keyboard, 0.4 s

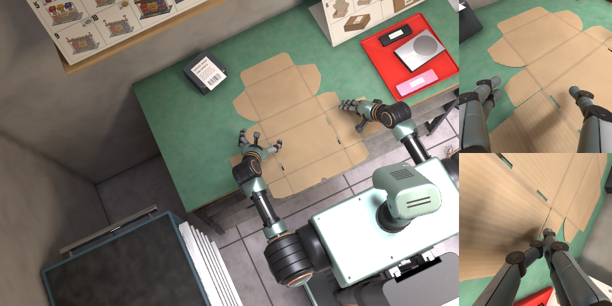R 203 1715 645, -49 77 41, -66 -63 40, 0, tips 0 17 141, 12 21 158, -12 21 157. L -109 1696 541, 15 72 68, 96 5 -26, 110, tips 0 64 146, 12 -63 147, -12 -63 147. Base. Camera 2571, -12 95 28, 99 13 0

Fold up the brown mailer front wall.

R> a13 r13 s77 k2 q10 j1 thumb 0 2 -2 L> a41 r16 w37 i12 e15 j18 x25 thumb 0 -8 0 index 0 12 0 middle 0 12 0
